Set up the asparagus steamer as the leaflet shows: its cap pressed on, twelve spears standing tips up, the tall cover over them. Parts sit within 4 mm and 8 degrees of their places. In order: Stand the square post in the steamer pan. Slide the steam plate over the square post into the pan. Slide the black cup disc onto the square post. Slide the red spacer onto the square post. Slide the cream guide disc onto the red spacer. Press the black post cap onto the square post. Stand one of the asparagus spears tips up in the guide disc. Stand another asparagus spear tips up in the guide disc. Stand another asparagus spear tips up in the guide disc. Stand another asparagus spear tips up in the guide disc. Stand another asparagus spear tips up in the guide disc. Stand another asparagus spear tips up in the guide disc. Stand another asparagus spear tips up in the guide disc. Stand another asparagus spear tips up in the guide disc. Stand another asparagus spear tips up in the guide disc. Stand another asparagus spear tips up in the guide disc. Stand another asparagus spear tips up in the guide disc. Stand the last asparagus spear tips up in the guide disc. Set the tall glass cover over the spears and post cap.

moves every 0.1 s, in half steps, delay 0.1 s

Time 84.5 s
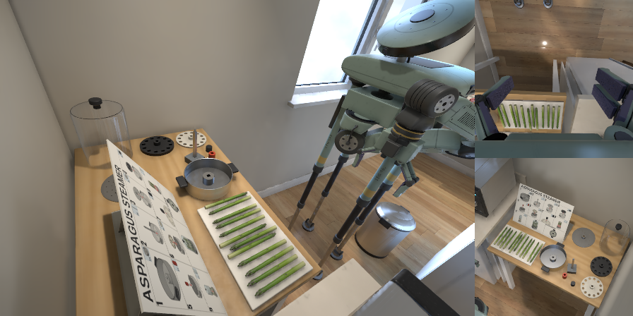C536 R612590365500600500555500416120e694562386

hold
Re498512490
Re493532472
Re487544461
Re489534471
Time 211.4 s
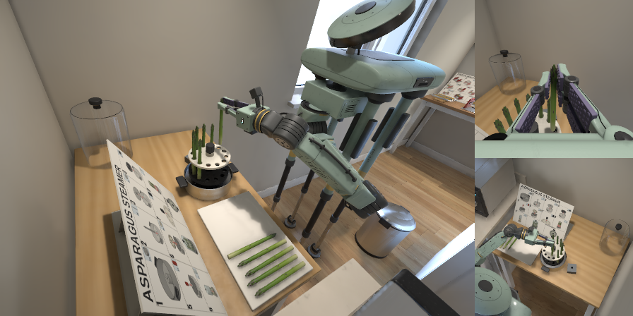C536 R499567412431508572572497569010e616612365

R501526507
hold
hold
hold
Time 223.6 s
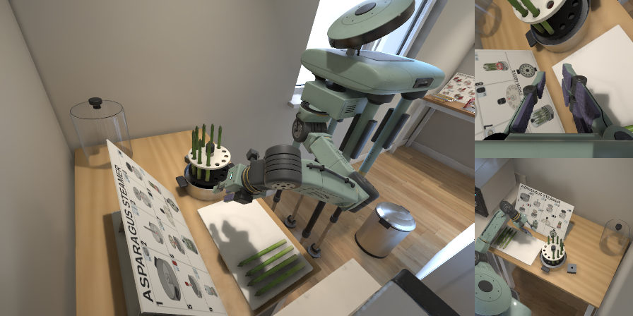C536 R504607355461580546589545498027e600601361

R509516471445588519500e501428503
R509514471449588516500e513406506
R513514471453590511500e505422509
R513518471456594509500e490452507
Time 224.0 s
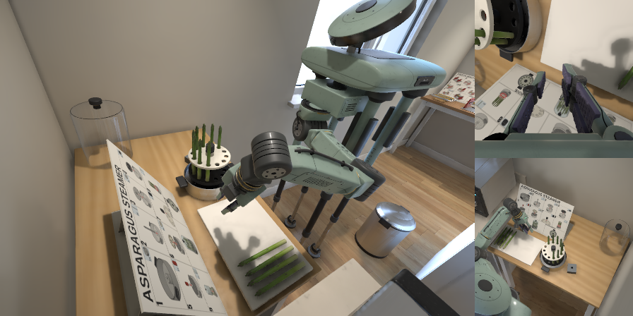C536 R506610349475591532560541431027e598589361

R512514470461594504500e490452508
R513512473464596501500e488462508
R514512474468600498500e487458509
R515514472473602496500e488468508
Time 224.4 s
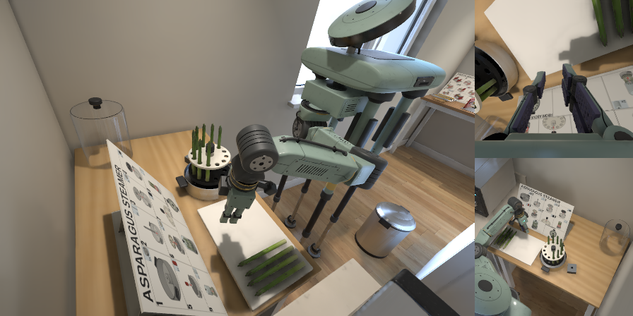C536 R509613343491598518497518402027e596580363

R515512472479602497500e486486502
R514512474486604498500e492488503
R514514474490604498500e498486504
R516512474495606497500e499494502
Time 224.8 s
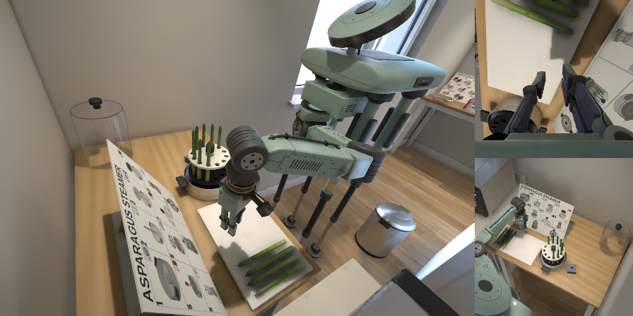C536 R512616337502600507430506429027e593575364

R518514475500606500500e503512497
R518516475504608502500e508514497
R518514475503608503500e511498501
R516514479505606504500e513500501
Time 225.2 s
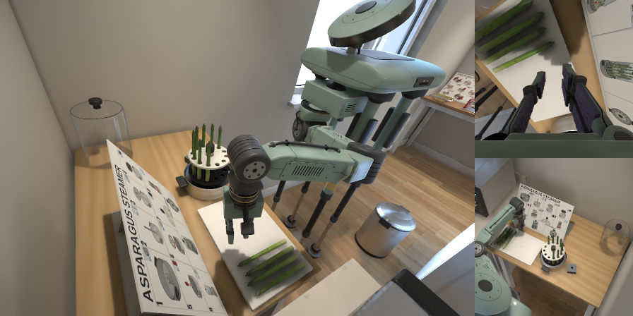C536 R516619331505600504400505499027e594576364

R518516480505606504500e512514497
R519522478505604504500e511522494
R520528481505588503500e513524495
R518534484504568502500e513526495
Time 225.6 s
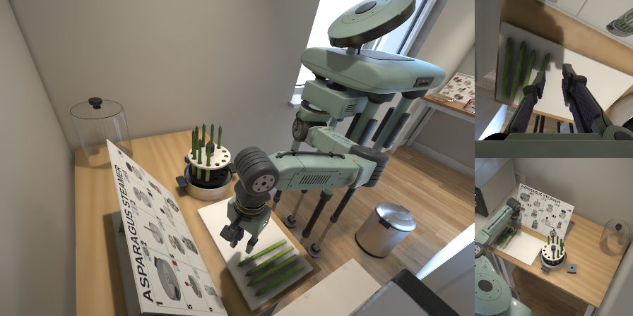C536 R520623327505600503426502567027e596578363

R511540490502542501500e512524497
R503540497500518500500
R500526500
R500510500
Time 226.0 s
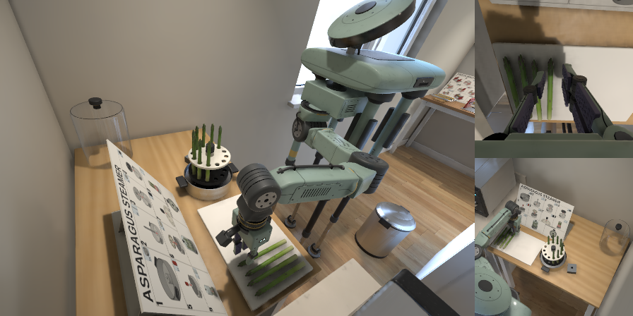C536 R522631325505600503446500584027e598583362

hold
hold
R500510500
R500520500499500502500
R501526498
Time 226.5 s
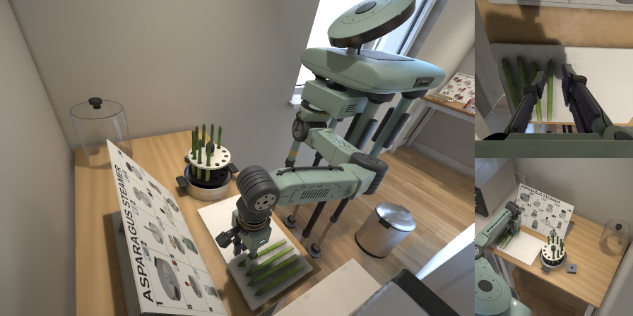C536 R522632325505600503446500584027e599584362

R501522498
R500514500
R500506500500500500481
R500504500
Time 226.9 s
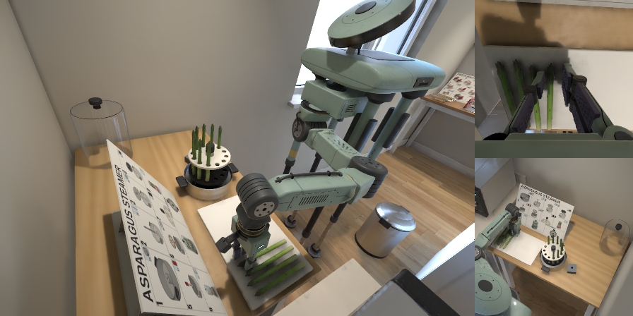C536 R522636325505600503446500584027e600587362

hold
hold
hold
hold
